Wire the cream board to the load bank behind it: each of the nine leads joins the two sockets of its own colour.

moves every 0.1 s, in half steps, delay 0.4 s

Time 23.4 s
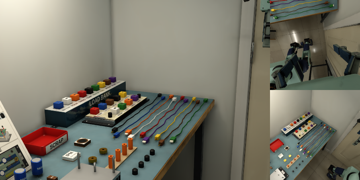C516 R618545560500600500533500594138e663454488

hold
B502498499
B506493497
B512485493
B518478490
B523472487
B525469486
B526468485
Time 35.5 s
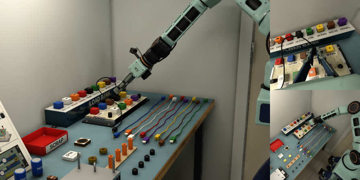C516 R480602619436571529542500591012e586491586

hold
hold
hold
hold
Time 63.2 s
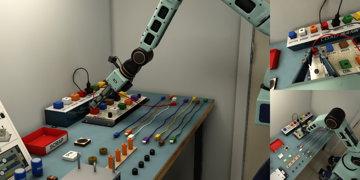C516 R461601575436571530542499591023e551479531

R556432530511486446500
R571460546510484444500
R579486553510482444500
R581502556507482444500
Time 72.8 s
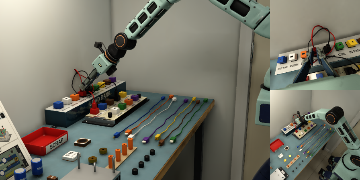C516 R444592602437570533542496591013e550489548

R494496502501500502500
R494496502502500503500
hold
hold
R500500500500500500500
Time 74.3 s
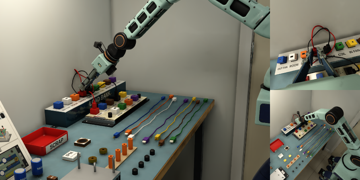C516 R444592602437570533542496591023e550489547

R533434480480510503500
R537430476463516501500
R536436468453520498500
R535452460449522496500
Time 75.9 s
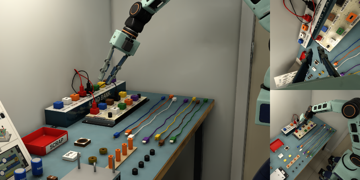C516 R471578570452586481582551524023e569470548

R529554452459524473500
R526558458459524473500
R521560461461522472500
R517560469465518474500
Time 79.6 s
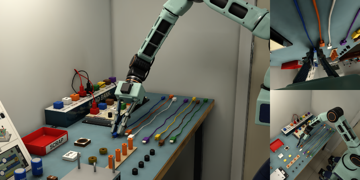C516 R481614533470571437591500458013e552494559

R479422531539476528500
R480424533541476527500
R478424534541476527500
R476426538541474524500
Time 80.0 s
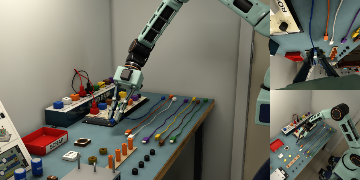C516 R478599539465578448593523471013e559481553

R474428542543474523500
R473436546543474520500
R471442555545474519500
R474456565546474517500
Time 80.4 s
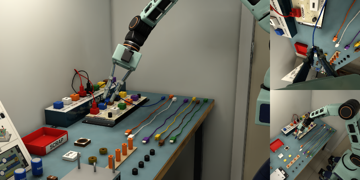C516 R473583547457584466589546500013e567470545

R480472573547474515500
R487486578545474513500
R493498583547474512500
R499514581547474509500
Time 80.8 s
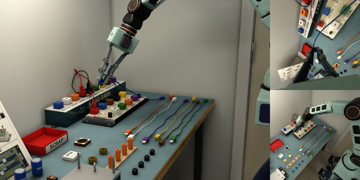C516 R467570559450585485578552534013e572465540

R501528577549474508500
R503546566548476506500
R505564552549478505500
R501576534548478503500
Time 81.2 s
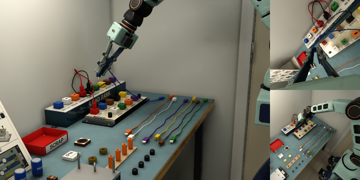C516 R466570577444583504564540566013e572465543

R502580519544480502500
R503574510533486500500
R502562503520492500500
R501542502510496500500
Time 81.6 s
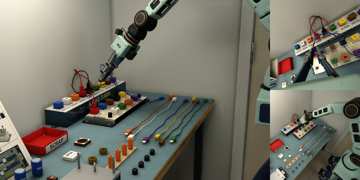C516 R466585589438575524547511588013e569470549

R501524502503500500500
hold
hold
R500500500
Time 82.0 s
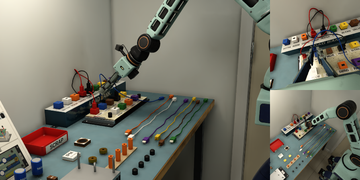C516 R466596590436571531542498591013e562477550

hold
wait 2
R500502500
R500508500502500499500
R500510500
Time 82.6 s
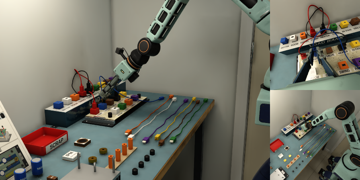C516 R466597590436571531542499591013e561477551

R500510497
R502508499
R500510500
R500512500499500498500
R502512499
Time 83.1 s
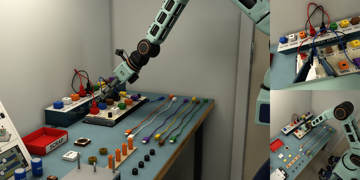C516 R466599590437571531542498591013e560478550

R502514499
R503516498499500496500
R503518498
R503516498
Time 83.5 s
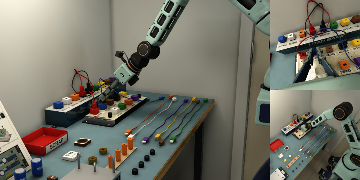C516 R466600590437571531542498591013e559479551

R506522498498500497500
R506524498496500495500
R506528498495500494500
R506532498
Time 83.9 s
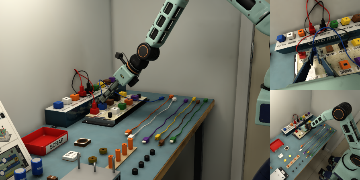C516 R466602590437571532542497591013e558480551

R508530497497500492500
R508534497
R509540495495500491500
R509544495
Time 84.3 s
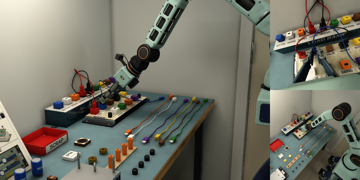C516 R466603590437571531542498591013e558481552

R497504502499500498500
hold
hold
hold
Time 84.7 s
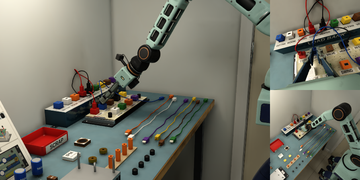C516 R466603590436570531542498591013e558482552

hold
hold
R494500502501500502500
R494496502502500503500
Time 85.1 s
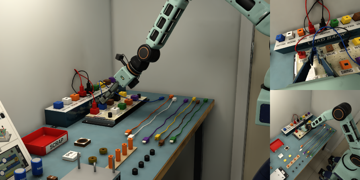C516 R466603590437571531542498591013e558481552

hold
hold
R500500500500500500500
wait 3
R500500500500500500510
hold
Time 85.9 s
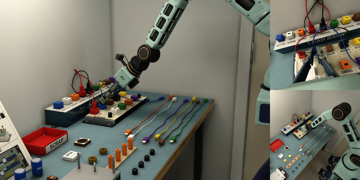C516 R466603590437571531542498591013e558481552

hold
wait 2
R506484498501500502500
R515464493
R525442491508496491500
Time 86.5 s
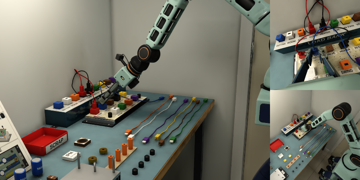C516 R466603590437571531542498591023e558481552

R534428492516490475500
R535424496519484463500
R535424509522482456500
R539442528522480453500
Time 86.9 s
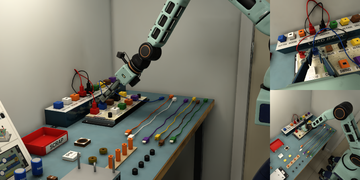C516 R470596589438571532541494591023e562475547

R548462543522478450500
R556486553519480450500
R557498555518478451500
R557508555515478451500
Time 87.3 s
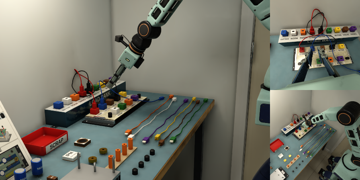C516 R476582590453581536526474593023e563467524

R557512555514478449500
R557518555511476449500
R555524549508478451500
R554532547507478450500
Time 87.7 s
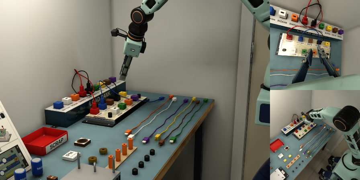C516 R489579600478588541497457590023e558470522

R548540546505478451500
R547548545501478449500
R544554542501478449500
R538560534499480450500
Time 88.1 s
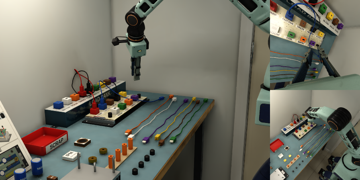C516 R501583612505589546465458584023e551479526

R532564528496482452500
R525560523496486462500
R522552519496490472500
R514536512498494484500
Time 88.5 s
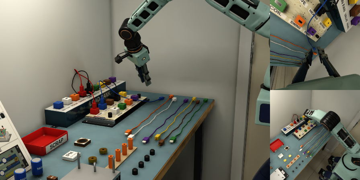C516 R511594621530581550438477575023e541494533

R508522507500498493500
R504510502
R500504500
hold
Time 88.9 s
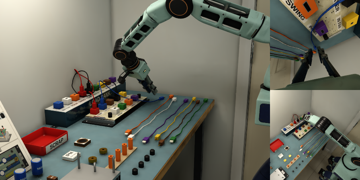C516 R517607626547572551428498569023e536508538

hold
hold
R508500507
R514502515
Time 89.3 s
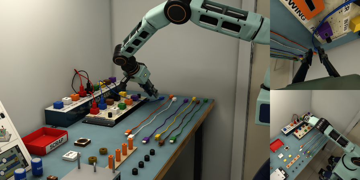C516 R517608627547572551427499569023e535510538

R523506523502500499500
R528510529
R529518531502500499500
R526524528
R517526519e496520508
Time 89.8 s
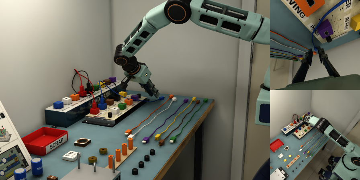C516 R519609629547572551427499569023e536510539

R510520513
R504512505500500500500
hold
hold
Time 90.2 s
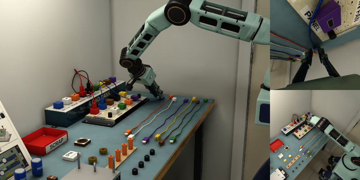C516 R525613635548571552427499569023e536513543

R501504502500500500477
hold
R501504502
hold
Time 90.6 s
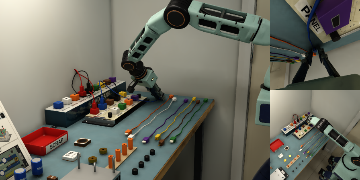C516 R526615636548571552427499569023e536514543

hold
hold
hold
hold
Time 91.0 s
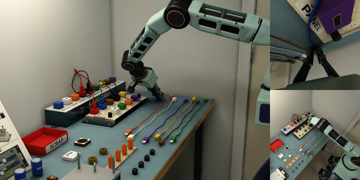C516 R526615636548571552428499569013e536514543

R494482499501502504500
R488458494502504509500
R481426485502506519500
R475406477504510528500
R463398468504514535500
R450398461503516540500
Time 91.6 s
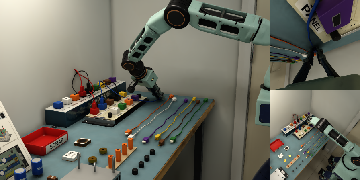C516 R525612636547572552428497569012e537510542

R437404455502518542500
R428410449500518543500
R421424442499518541500
R415436439498518540500e523464467
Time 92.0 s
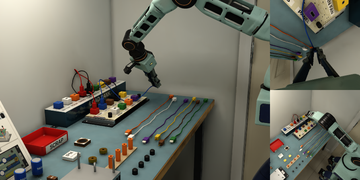C516 R519592630534579551437480575012e545489535

R410446435496520541500e517474467
R406454433494520542500e515480471
R405464432493518543500e511486474
R401470430491518544500e508490474
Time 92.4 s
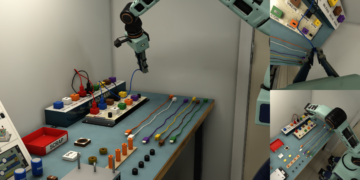C516 R500572616511588547460461583013e552478528

R401476430490520543500e502494476
R397482428489520541500
R398490427488518540500
R397496425486518541500
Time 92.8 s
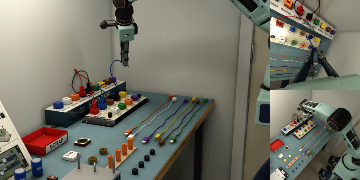C516 R482564603492590543483456588013e554474522

R400502428484518542500
R398512430483518543500
R403528433482516542500
R409546434480516540500
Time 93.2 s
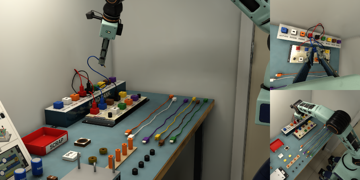C516 R459561587471587539510463592013e552476517

R424568447482514536500
R444582460482512532500
R467582477485508524500
R487566493493504513500
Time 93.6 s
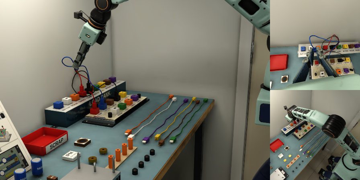C516 R435567570447578532534485593013e547482513

R499544498
R500524500500500503500
R501510502
hold
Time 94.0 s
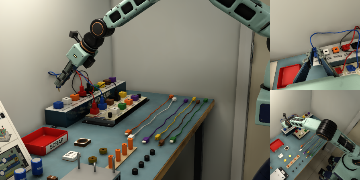C516 R426583564436571529542501591013e542490514

hold
R500500500
hold
hold
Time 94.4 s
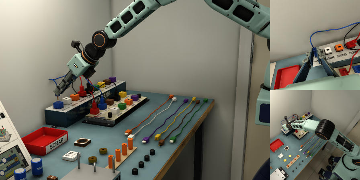C516 R426586564435570529542501591013e541491516

R500502500
R500508500
R499512498497500500500
R499510498
R500508500
R500508500
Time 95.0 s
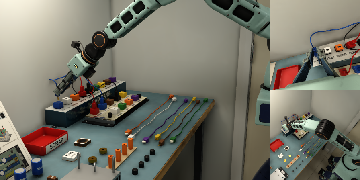C516 R426586564435570529542501591013e541491516

R501510502
R502512499499500498500
R502516499
R503518498498500497500
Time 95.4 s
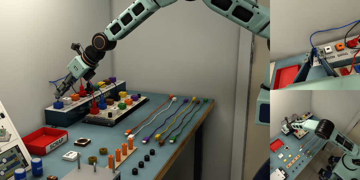C516 R426589564435571528542502591013e540492517

R503520498
R505518496
R505522496498500494500
R505526496
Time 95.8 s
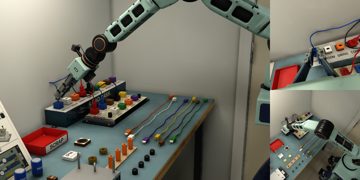C516 R426591564435571528542502591013e540493517

R505530496
R506534495495498494500
R506536495
R506534495495500491500
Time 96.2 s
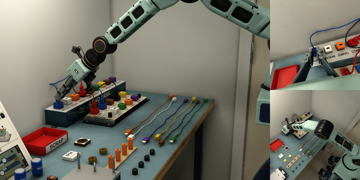C516 R426591564435571529542502591013e539494517

R506540495
R508546494494500489500
R508550494
R496506501500500500500
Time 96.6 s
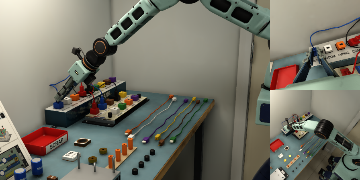C516 R426592565435570528542503591012e539494518

hold
R496506501499500498500
hold
hold
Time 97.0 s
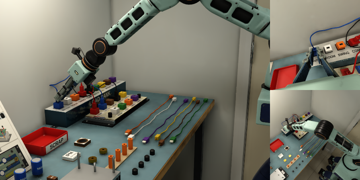C516 R426592564435570528542502591012e539494517

hold
R496506501
R494502502501500502500
R494496502
R492496503501500504500
